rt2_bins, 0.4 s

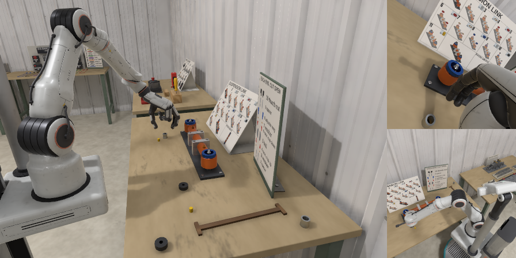R 523 396 84, 1 -1 -100, 93 -37 1, 69, tips 21 22 176, 33 112 178, 9 112 178, -14 57 94, -30 56 84. Base. Camera 201 -772 549, 36 85 -38, 92 -40 -3

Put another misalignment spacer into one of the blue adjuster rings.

0 122 129 123 128 128 130 126 128 128 128 128 128 128 128 128 128 128 128 128 128 128 128 128 128 128
